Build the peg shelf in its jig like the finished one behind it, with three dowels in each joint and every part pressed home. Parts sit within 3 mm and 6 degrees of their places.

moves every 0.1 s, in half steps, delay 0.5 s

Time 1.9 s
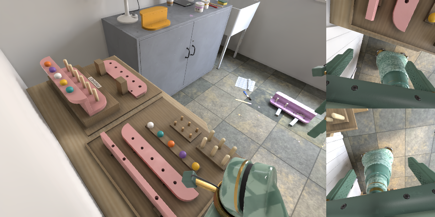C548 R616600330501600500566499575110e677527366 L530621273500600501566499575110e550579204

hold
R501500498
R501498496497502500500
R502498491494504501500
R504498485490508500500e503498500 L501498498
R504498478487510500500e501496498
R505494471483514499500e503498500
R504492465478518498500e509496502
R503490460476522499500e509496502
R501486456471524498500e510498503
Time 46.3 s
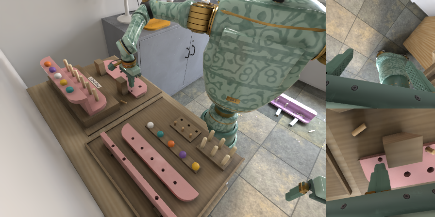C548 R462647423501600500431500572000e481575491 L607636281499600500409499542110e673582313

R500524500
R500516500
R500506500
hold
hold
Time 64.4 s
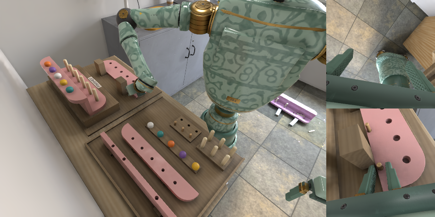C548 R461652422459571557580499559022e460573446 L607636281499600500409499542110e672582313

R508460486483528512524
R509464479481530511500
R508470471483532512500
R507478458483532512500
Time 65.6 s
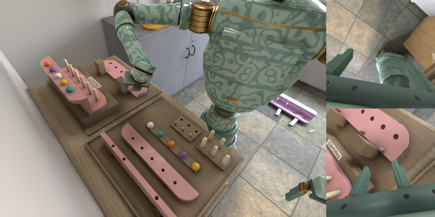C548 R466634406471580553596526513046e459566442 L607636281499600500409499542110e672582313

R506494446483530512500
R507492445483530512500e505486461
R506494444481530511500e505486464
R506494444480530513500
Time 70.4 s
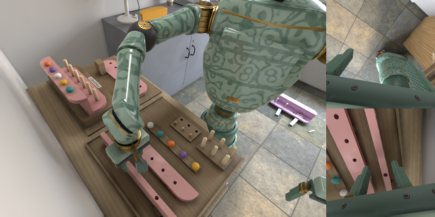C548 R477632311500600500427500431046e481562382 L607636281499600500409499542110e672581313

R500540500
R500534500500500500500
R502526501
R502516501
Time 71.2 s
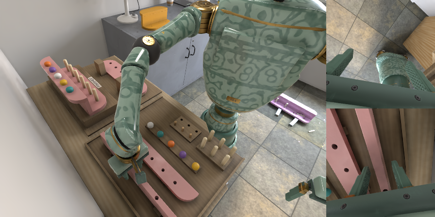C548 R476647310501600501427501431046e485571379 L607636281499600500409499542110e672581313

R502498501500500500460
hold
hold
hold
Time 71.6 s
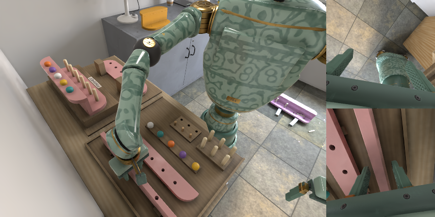C548 R476649310501600500427501431046e485573379 L607636281499600500409499542110e672581313

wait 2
R502480501
R502458501
R500432500e488456509
R499414504e485446513
R498400509e483442515
R496394515e483440522
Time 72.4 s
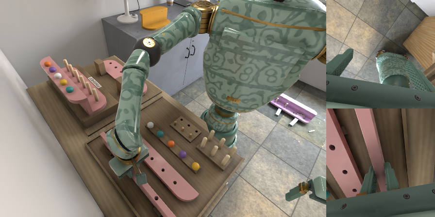C548 R476649310501600501427501431018e485573379 L607636281499600500409499542110e672581313

R494396524e480440533
R492398537e475440539
R487408553
R482422569
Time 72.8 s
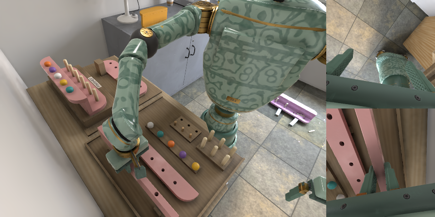C548 R476636310501600500427501431018e483565381 L607636281499600500409499542110e672582313

R477446586
R473466598
R471484604
R471494606500500500500
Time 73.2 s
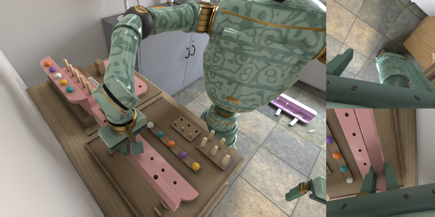C548 R475614315500600500427501432018e478551387 L607636281499600500409499542110e672582313

R472498605
R471500606
R471500606
R471498604
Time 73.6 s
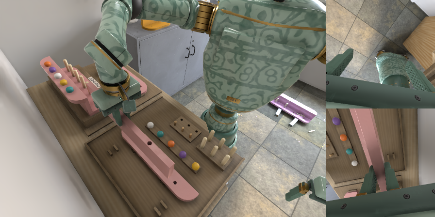C548 R470602332501600500427500431018e468544405 L607636281499600500409499542110e672581313

R471498604
R472500605
R472500605
R472498605
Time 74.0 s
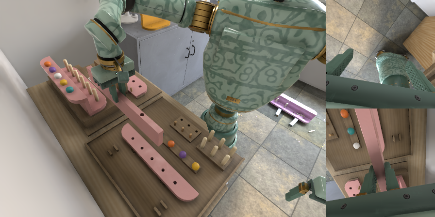C548 R463601355500600500427500431018e461547428 L607636281499600500409499542110e672581313

R471500606
R469500605
R469500605e533558566
R472500605e537548567
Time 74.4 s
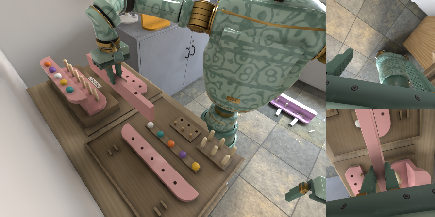C548 R457601378500600500427500431018e461555450 L607636281499600500409499542110e672581313

R473502603e541530565
R471504606502500501500e545516565
R471512604e548510562
R472524602e550506559
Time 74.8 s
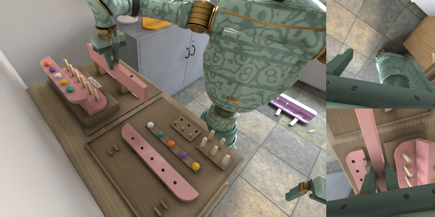C548 R450601400500600500427500431018e466566469 L607636281499600500409499542110e673581313

R474542596e548508549
R478558584e545518540
R481574567e539534528
R486586550e533550516
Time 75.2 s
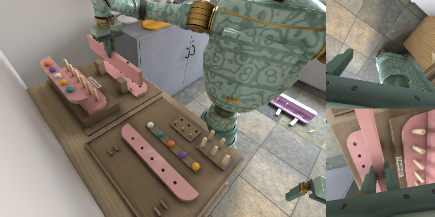C548 R444602422500600499428500431018e475574483 L607636281499600500409499542110e673581313

R493586532e526554505
R497578518500500500500e520550497
R498560509
R499540502
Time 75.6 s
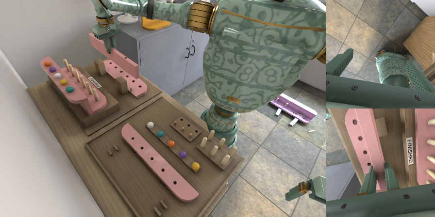C548 R438611442500600500428500431018e485577494 L607636281499600500409499542110e672581313

R500520500
hold
hold
R499502494
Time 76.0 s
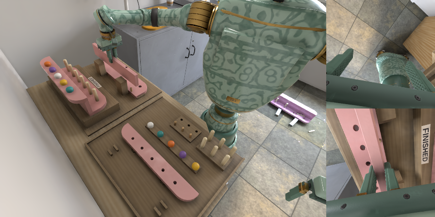C548 R436630450500600500428500431018e491588495 L607636281499600500409499542110e673582313

R496510489
R496514492
R500516497e504516495
R502518501
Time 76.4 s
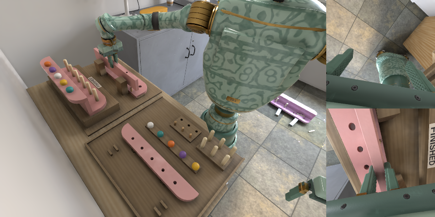C548 R435636451500600500428500431018e492591495 L607636281499600500409499542110e672582313

R502522501
R501522498
R503520500
R503518500
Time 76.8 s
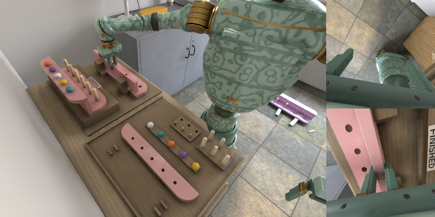C548 R435638449500600500428500431018e491591494 L607636281499600500409499542110e672582313

R502520501
R500522500
hold
hold
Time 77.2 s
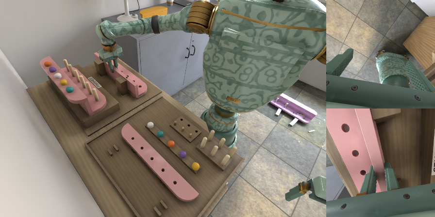C548 R435643449500600500428500431018e492595493 L607636281499600500409499542110e672582313

R503510500e504510498
R503502500501500498512
R501500498
hold
hold
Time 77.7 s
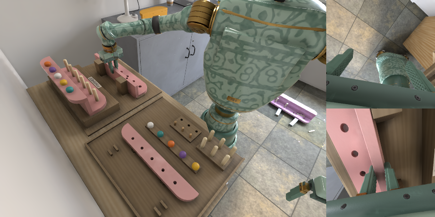C548 R435644449499600499428499431018e492595493 L608636281499600500409499542110e672582313

R502496501
R500478503
R499460502
R500454500e494478505
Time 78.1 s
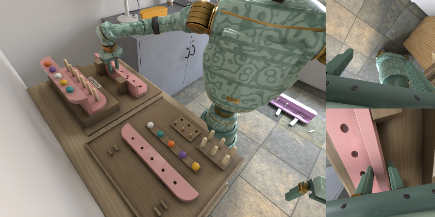C548 R435644449500600500428500431030e492596493 L607636281499600500409499542110e673582313

R503456500e495482504
R505470496500506500500
R510484490500514500500
R522490472500522500500
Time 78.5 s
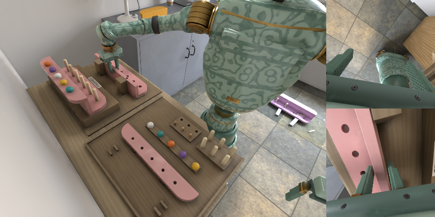C548 R435642449500600500428500431030e492594493 L607636281499600500409499542110e673582313

R537490455500530500500
R553492438500532500500e488478499
R564494423498532499500e482476494
R566496417498532499500e471474482
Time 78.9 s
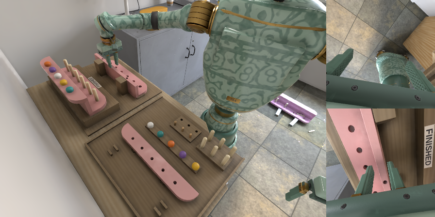C548 R435633449500600500426500432030e491590494 L607636281499600500409499542110e672581313

R565498419498534499500e466474476
R566498422498534499500e462474471
R564498423498536499500e457472461
R567500420498534499500e449466448
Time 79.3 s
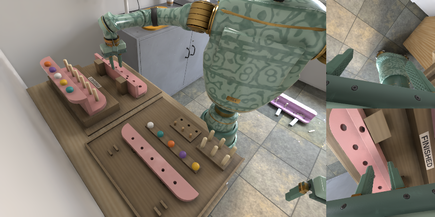C548 R443631440499600500414500449030e489585495 L607636281499600500409499542110e672581313

R570500415500534500500e442460435
R572498417498534499500e443462423
R574498418498534499500
R573498422498536499500
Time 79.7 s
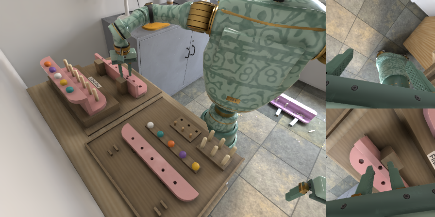C548 R458631422500600500404500472030e482579490 L607636281499600500409499542110e672582313

R570498425498538499500
R568498431498538499500
R566498437498538499500e477462396
R562498446498538499500e487464406
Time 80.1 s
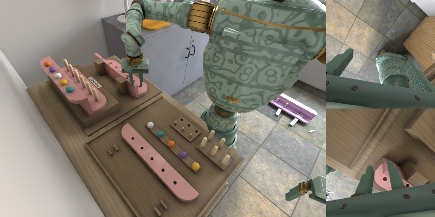C548 R471631406499600500400499495030e470571477 L607636281499600500409499542110e672582313

R557498453497538500500e494470412
R559500457498538499500
R562504459498538499500
R562514462498538499500
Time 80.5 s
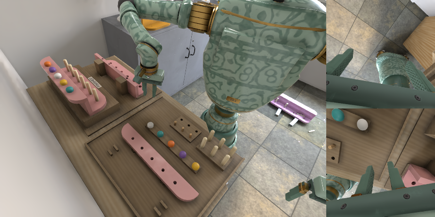C548 R487631390500600501403500523030e461563454 L607636281499600500409499542110e672582313

R557528466498534499500
R545548471498522499500
R533562480
R517558488497502500500
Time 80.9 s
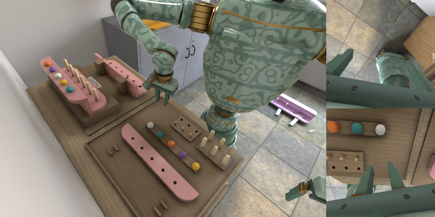C548 R502631378500600501415500553030e459556433 L607636281499600500409499542110e672582313

R506542495
R501522498
hold
hold
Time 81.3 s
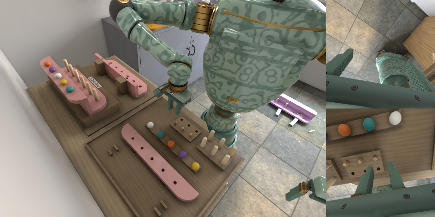C548 R514638371500600501430500572030e463556415 L607636281499600500409499542110e672582313

hold
R498510499
R497520498
R498522499
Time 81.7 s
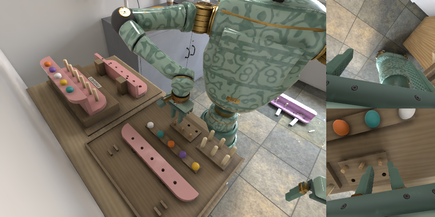C548 R517647369500600500431500572030e464561409 L607636281499600500409499542110e672582313

R500518500
R499512502
hold
R500500500
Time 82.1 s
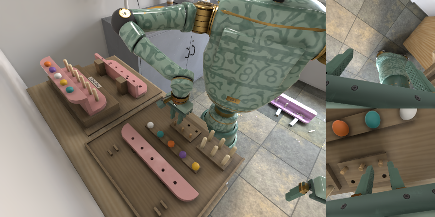C548 R517649369500600500431501572030e464562409 L607636281499600500409499542110e673582313

R500500500500500500470
hold
hold
hold
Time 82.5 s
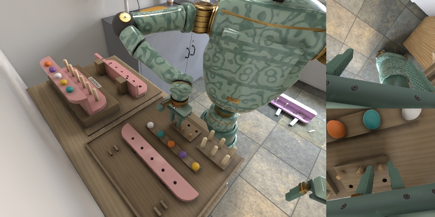C548 R516653369500600500431501572030e464565408 L607636281499600500409499542110e673582313

hold
hold
R502480501
R502458501
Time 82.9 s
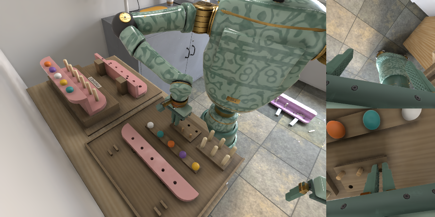C548 R516653369500600500431501572009e464565408 L607636281499600500409499542110e673582313

R498436503
R492418507
R477408513
R462412523
R441432538
R423456547
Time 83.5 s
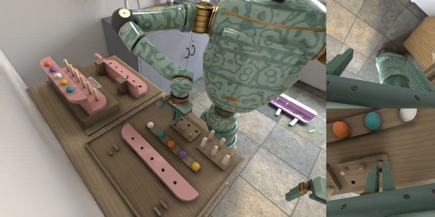C548 R516647369500600499431501572009e464562409 L607636281499600500409499542110e672582313

R416478556
R413494564
R416502569
R419502572
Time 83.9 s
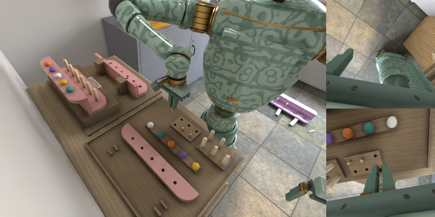C548 R510628373500600499431501572009e462552421 L607636281499600500409499542110e673582313

R421502576
R423502580
R425500581
R426500582
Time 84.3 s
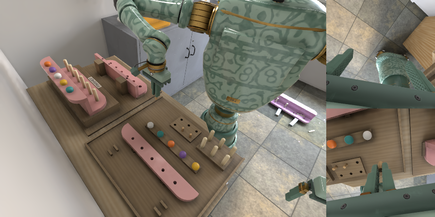C548 R492624385501600499431502572009e460557447 L607636281499600500409499542110e673582313

R429502582
R428502583e548532552
R430500585e545534543
R430502585e540530533
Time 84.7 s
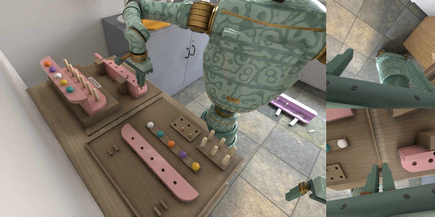C548 R475624401501600498431502572009e467569472 L607636281499600500409499542110e673582313

R430502585e533522526
R431500586e527518518
R430500587e520516513
R430500585e512518504
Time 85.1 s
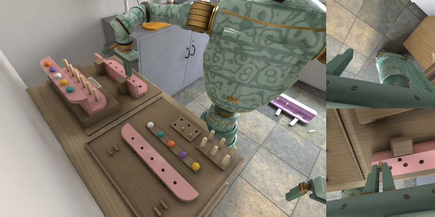C548 R459624418501600499431502572009e478578487 L607636281499600500409499542110e673582313

R431502583e506514499
R431502586e499512494
R432504589504500501500e493510489
R434506583e485508483
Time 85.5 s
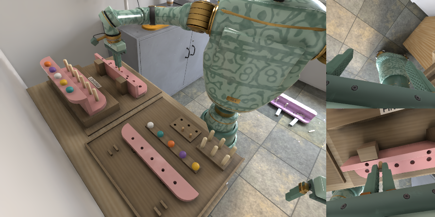C548 R444624436501600498431502572009e486583493 L607636281499600500409499542110e672581313

R437508575e482510478
R447510565e482508478
R462514549e488508483
R476516532
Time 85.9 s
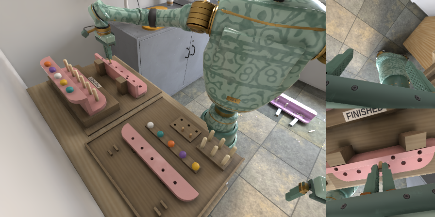C548 R429624454501600498431502572009e488587493 L607636281499600500409499542110e672581313

R488510516
hold
R500500503500500500500
R502498501
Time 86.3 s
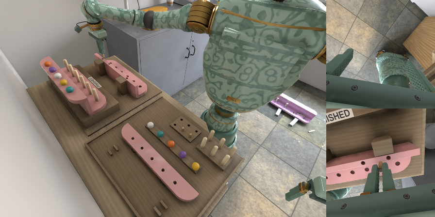C548 R416626469501600499431501572009e484588489 L607636281499600500409499542110e672581313

hold
R500502500
R500512500499500502500
R498520499499500504500
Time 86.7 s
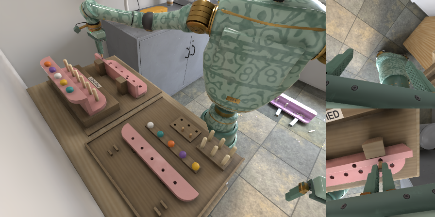C548 R414628471500600500431500572009e483589487 L607636281499600500409499542110e672582313

R500524497499500504500
R501524498
R502522501e504516495
R500522500e503518492
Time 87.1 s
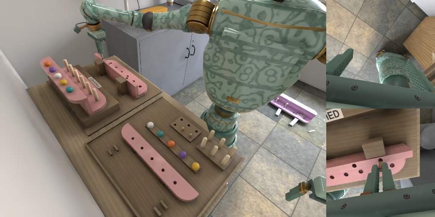C548 R414628471500600500431500572009e483589487 L607636281499600500409499542110e672582313

R500522500
R500520500
R502518501
hold
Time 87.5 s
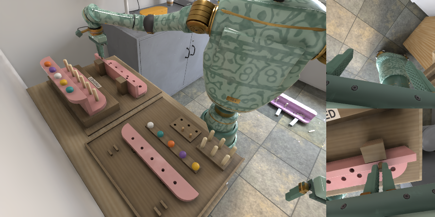C548 R414634471498600499431499572009e484592487 L607636281499600500409499542110e672582313

hold
R502510501
R502502501498502499510
hold
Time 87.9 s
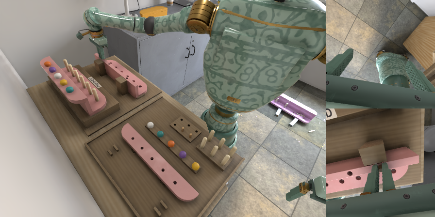C548 R414636471497600500431498572009e485595486 L608636281499600500409499542110e672581313

R500500500498500499500
hold
R500494500
R500484500
R502476501
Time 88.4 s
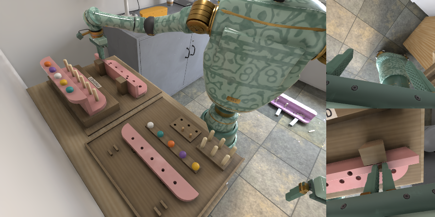C548 R414636471497600499431499572019e485594486 L607636281499600500409499542110e672582313

R502480501
hold
hold
R500500500500500500482
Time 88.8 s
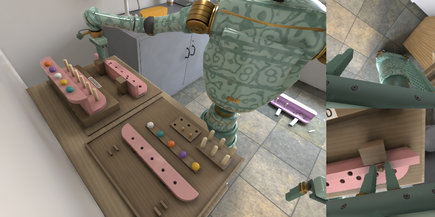C548 R414636471498600499431500572019e485594486 L607636281499600500409499542110e673582313

R500498500
hold
hold
R502502501
